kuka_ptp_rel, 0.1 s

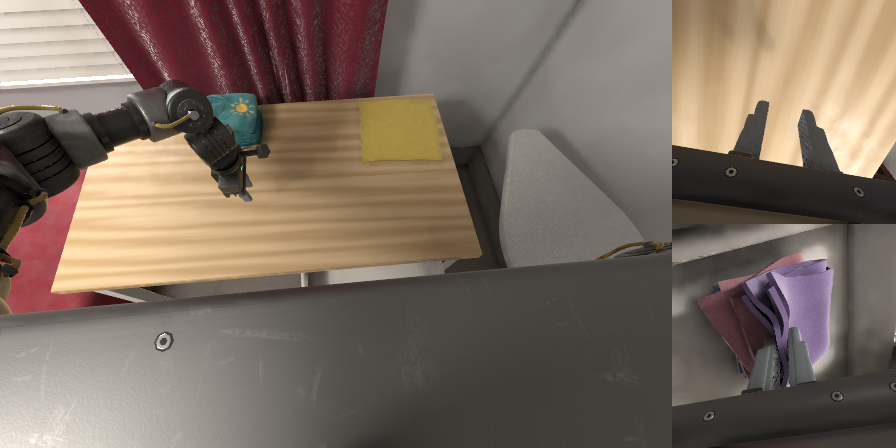R joints 23 48 -106 95 3 -7 -75, 194 -187 772, 7 64 -77, -1 77 64, 10. L joints 66 26 -90 83 -72 -19 52, 523 190 941, 3 -7 -100, -100 0 -3, 32. Torso joints 943. Base. Camera 109 -6 1615, 40 -4 -91, -9 -100 0

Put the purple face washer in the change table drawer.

R: PTP_REL {A1 -0.20, A2 -0.31, A3 0.04, A4 -0.74, A5 0.11, A6 0.40, A7 -0.03}
R: GRIP(5.3)
L: PTP_REL {A1 0.00, A2 0.01, A3 0.00, A4 0.05, A5 -0.02, A6 -0.02, A7 0.04}
